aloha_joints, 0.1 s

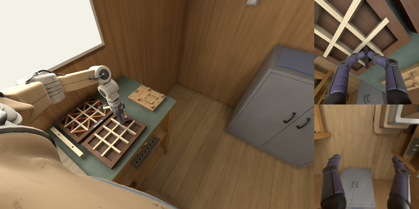R joints -15 133 18 136 -56 25 67, 263 -375 343, 0 0 -100, 0 100 0, 126, tips 0 -74 146, 0 74 147. L joints 42 52 -54 69 -73 -18 -43, 364 434 44, 2 -10 -99, 74 68 -5, 3, tips 0 9 144, 0 -10 146. Torso joints 626. Base. Head 31 49. Camera 82 41 692, 56 34 -75, 52 -85 0
[0.735, 0.909, -0.945, 1.202, -1.267, -0.306, -0.759, 0.02, 0.000, 0.009, 0.144, 0.000, -0.010, 0.146, -0.263, 2.320, 0.315, 2.380, -0.985, 0.444, 1.171, 1.00, 0.000, -0.074, 0.146, 0.000, 0.074, 0.147, 0.626, 0.000, 0.000, 0.000, 0.549, 0.851]

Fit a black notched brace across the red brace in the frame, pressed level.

[0.768, 0.868, -0.972, 1.154, -1.298, -0.340, -0.750, 0.00, 0.000, -0.018, 0.128, 0.000, 0.030, 0.117, -0.263, 2.320, 0.315, 2.380, -0.985, 0.445, 1.171, 1.00, 0.000, -0.074, 0.146, 0.000, 0.074, 0.147, 0.626, 0.000, 0.000, 0.000, 0.548, 0.851]
